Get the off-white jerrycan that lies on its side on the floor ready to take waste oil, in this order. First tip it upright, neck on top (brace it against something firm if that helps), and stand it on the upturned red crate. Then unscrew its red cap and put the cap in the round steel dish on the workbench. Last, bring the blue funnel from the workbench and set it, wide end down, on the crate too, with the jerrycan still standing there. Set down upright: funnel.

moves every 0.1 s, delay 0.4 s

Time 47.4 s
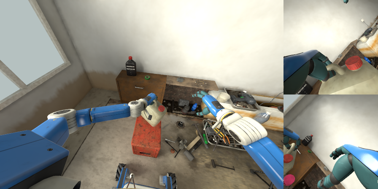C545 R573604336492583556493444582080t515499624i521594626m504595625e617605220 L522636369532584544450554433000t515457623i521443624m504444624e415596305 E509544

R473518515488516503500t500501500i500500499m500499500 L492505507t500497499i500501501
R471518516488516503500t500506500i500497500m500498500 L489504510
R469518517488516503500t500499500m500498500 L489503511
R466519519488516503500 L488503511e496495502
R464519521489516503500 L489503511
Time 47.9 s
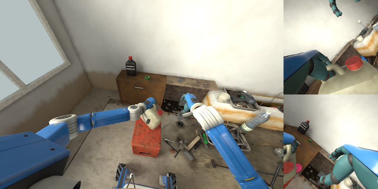C545 R560614344500592539521462590062t515509624i521586626m504587625e598619243 L521645369534584543448554434000t514457623i521443624m504444624e416601301 E509544

R460519522489515503500e462487543 L488503511500501500500i499501499
R458519524488515503500e464481544 L490502510
R459519525488516503500e458479540 L494501506
R463518522490514503500 Li500501499
R477513512494509502500
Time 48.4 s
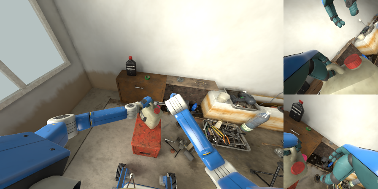C545 R544624352502598518547483586057t515511624i521583626m504584625e576621263 L516647374534584543448554434000t514456623i521443625m504444624e415600301 E509544

R492507503 L500498499t501498500
R501503499
R502502499 Lt501499500i501501500
hold
hold
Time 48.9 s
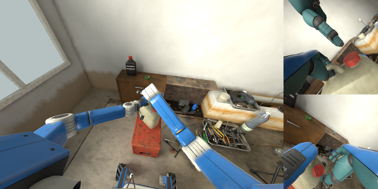C545 R526634362500600500567500574058t515510624i521583626m504584625e557612280 L513648377534584542448555435000t514456623i521443624m504444624e415599301 E509544

hold
hold
Lt500500499
R501499499 L501498499
L502497499i499501500
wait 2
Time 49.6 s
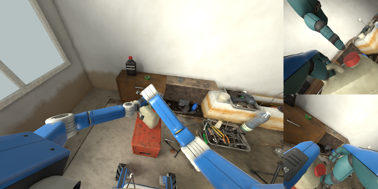C545 R526635362500600500567500574058t515510624i521583626m504584625e557613279 L513648377534584543448555435000t515456623i522443624m504444624e414599301 E509544

hold
R499511500 Lt501499500
R497523501
R498528500
R499522500
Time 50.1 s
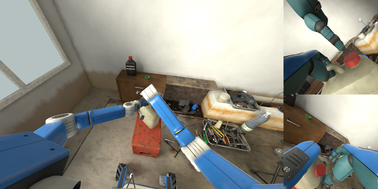C545 R526635362500600500567500574058t515510624i521583626m504584625e557613279 L514648377534584543448554435000t515457622i521443624m504444624e414599301 E509544

R501512499
R500504499 Li501500500
Lt500498500
Rt500506500i500495500m500494500
Rt500512500i500488500m500488500
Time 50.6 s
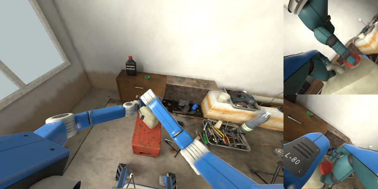C545 R525645362500600500567500574058t515510624i521583626m504584625e556615277 L514648377534584543448554435000t515457623i521443624m504444624e414599301 E509544

Rm500488500
Rt500511500i500488500m500488500
Rt500498500i500500499m500498500 Li499500500
Rt501511498i500491498m500497499
Rt502525493i499484495m500494497
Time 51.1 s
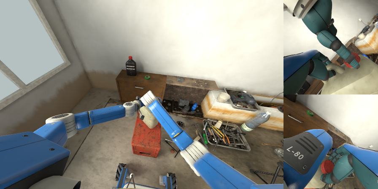C545 R525647362500600500567500574047t515515625i521578626m504578626e556615276 L514648377534584543448555435000t515456623i522443625m504444624e414599301 E509544

Rt503535489i499478494m500490496
hold
Rt503534489i499476493m501488496 L500498499
Lt500499500m500501500
Lm500501499
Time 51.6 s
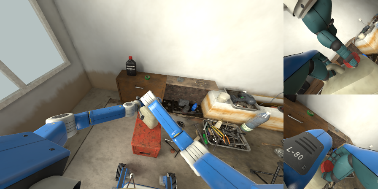C545 R525647362500600500567500574037t515520625i521572625m504571626e556615276 L514648377534584542448554435000t515456623i521443625m504444624e414599301 E509544

hold
Lm500501499
R501498500500487500500t504532489i499478493e516499500
R501498500500465500500e539500495 Li501501499
R501498499500448500500 Lt500499499
R499498498500441500500t499530490 Li500502500
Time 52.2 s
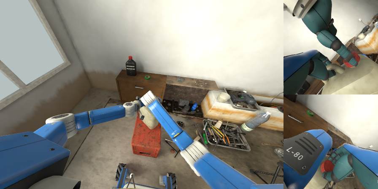C545 R525647362500600500567500574035t515521624i522571625m504571625e556615276 L514648377534584542448554435000t515456623i521442625m504444624e414599301 E509544

R498498498500438501500t496530490i499475493
R499498498500439501500 Lt502496499m500500501
R501498499500440501500
R501498499500441501500
R501499500499442500500i498478493 Lt501496499
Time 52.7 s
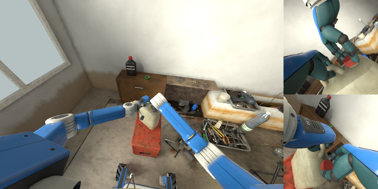C545 R525647363501600499514500599034t521522624i522573625m504571625e573615274 L513649377534584543448554435000t514459624i522444624m504445624e414599301 E509544

R501499500499442500500
R500499500499442500500
R500499499499441501500 Lt500495498
R499498499500448501500
R498498498500469500500 Lt500495498i500501500
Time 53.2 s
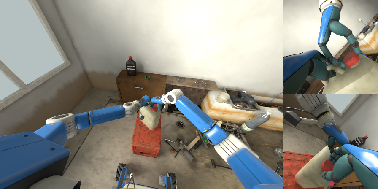C545 R525647362501600500422500563035t516521624i522571625m504571625e589603280 L513649377534584543448555435000t515458624i521444625m504444625e414599301 E509544

hold
R500498498
R501498499500500500500 Li500502499
hold
Lt501495498
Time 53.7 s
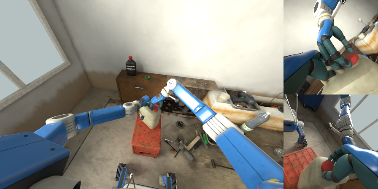C545 R525647362499600500402499483035t516520624i521571625m504570625e577591294 L514649377534584543448555435000t514457623i521444625m504444625e415599301 E509544

Rt500527492i499481495m501491497
Rt500512498i500492499m500496499 Lt501496499
Rt500499500i500501500m500501500
Rt500497500i500503500m500503500 Li500502499
Rt500496500i500505500m500505500
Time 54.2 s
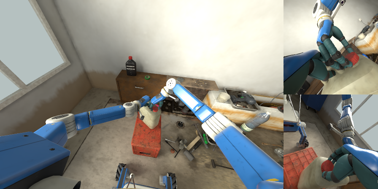C545 R525647362500600500402500481035t516521624i521571625m504571625e577591295 L514649377534584543448555435000t514456623i521444624m504444625e414599301 E509544

Rt500496500i500506500m500506500
Ri500504500
Rt500499500i500501500 Li500503500
R500497500t500498500i500503500m500504500
R500485500 Lt501497499
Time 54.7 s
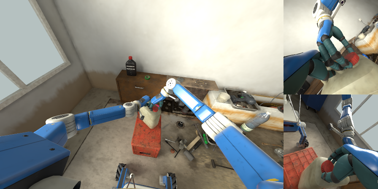C545 R525647362500600500402500481042t515517624i522575626m504574625e577591295 L514649377534584543448555435000t515456623i521444624m504444625e414599301 E509544

R500469499500501500500m500504500 Li499503499
R500470499501518500500
R500484499500541499500
R501496499500556500500m500501500
R500496501501559501500m499500500 Li500503499
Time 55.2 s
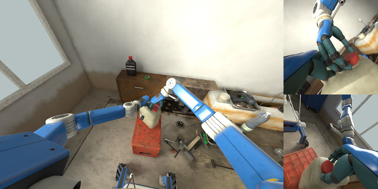C545 R525645362500600500402500481051t515513624i522580626m504579625e577590295 L513648377534584543448555435000t515456623i522444625m504444625e414599301 E509544

R499496502501559501500m498502500
R499496503501559501500e500522481
R499497503501559501500m498505500
R498499501500561501500m498503500
R500498500500562500500m499500500
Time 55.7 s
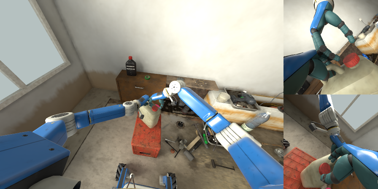C545 R525639361502600500410502543052t515513624i522581626m506578625e590597284 L513648378534584541448554434000t515457623i521445625m504444625e414598302 E509544

R500499500501562500500m500499500 Li499503498
R500499500501561499500e451509510 Lt501497499
R499499499500561499500e453496519
R499500499500546499500 Li500503499
R500502499500524499500
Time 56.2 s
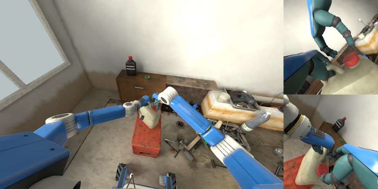C545 R525638362500600499490501599054t515513624i522581626m503582625e583607279 L514648377534584542448554434000t515456623i521445625m504444625e414599301 E509544

R501504499500507499500
R501502499
R501502499
Li500503500
hold
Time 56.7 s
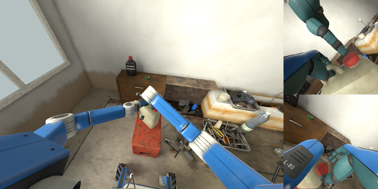C545 R525638362499600500567500575053t515513624i522581626m504581625e565608284 L514648377534584543448554435000t515456623i521445624m504444625e415599301 E509544

R500499499 Lt501498499
Li500503499
hold
hold
R500505500
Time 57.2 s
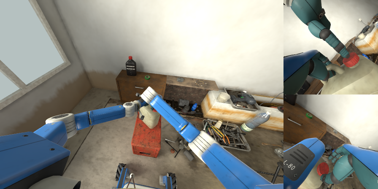C545 R525640363500600500567500574053t515513624i522581626m504581625e565608284 L514648377534584543448555435000t515457623i521445625m504444625e414599301 E509544

R500512500
R500516500
R500514499 Lt501497500
R500508499
hold
Lt501497499
Rt500506500i500494500m500494500
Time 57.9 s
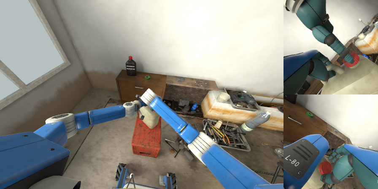C545 R525644363500600500567500574053t515513624i522581626m504581625e564609283 L514648377534584543448554435000t515457623i521445625m504444625e414599301 E509544

Rt500512500i500488500m500488500
Rt500512500i500488500m500488500
Rt500503500i500499500m500497500
Rt501511498i499494498m500499499
Rt502524494i499485496m500495498 Li500503498
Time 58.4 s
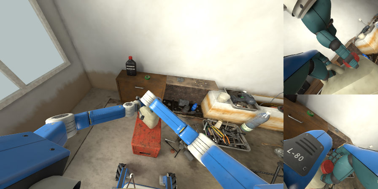C545 R525646363500600500567500574051t515514624i522580626m504580625e564610282 L514648377534584543448555435000t515456623i521445625m504444625e414599301 E509544

R500499500500496500500t503532489i499479493m501491496
R500498500500477500500i499479494e524499496
R500498499500455500500t503532489i499476493m501487496
R501498499500442500500t502529491i499478494m500488497
R501499499500440500500t502532489i499476493e552486493 Li499502500
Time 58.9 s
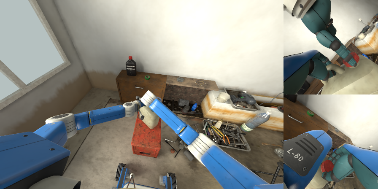C545 R525646363500600500567500574037t515521624i521573625m504573625e564610282 L514648377534584542448554434000t515457623i521445624m504444625e414599301 E509544

R500499499500439501500
R500499499499440501500t503533489
R500499499499444501500
R501499499500447501500
R501499499500450501500
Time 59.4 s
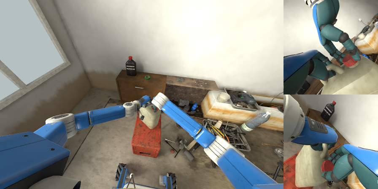C545 R525646363501600500503500600036t515521624i521572625m504572625e582608279 L513648377534584543448554435000t515457623i521445624m504444625e414599301 E509544

R499500499499449500500
R499500500499448499500
R499500499499445499500
R500499499499448500500 Li501501499
R499499499499467500500 Lt501496498
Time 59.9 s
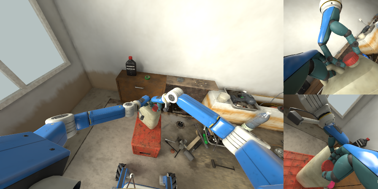C545 R525646363500600501420500560036t516521624i521572625m503572625e594595284 L513648377534584543448555434000t515457623i521445624m504444625e414599301 E509544

R499499499500487500500
R500499498 Li500501500
hold
Rt501530491i499480495m501490497
Rt500514497i499491498m500496499
